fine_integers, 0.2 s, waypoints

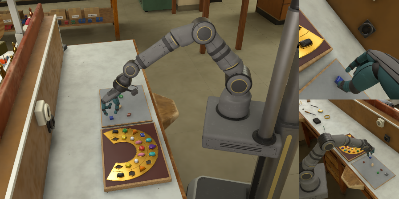R 570 164 39, 0 0 -100, 87 49 0, 14, tips 13 20 105, 13 58 106, 5 36 62. Base. Camera 155 1105 808, 20 -79 -57, -97 -23 -3
56954,16353,3904,-15846,-27115,-24,1423,1266,2034,10459,1307,5809,10559,524,3626,6196,0,0,0

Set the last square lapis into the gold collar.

57229,15865,3512,-15843,-27148,-38,1453,1279,2008,10462,1301,5809,10560,517,3658,6211,9,-9,-1
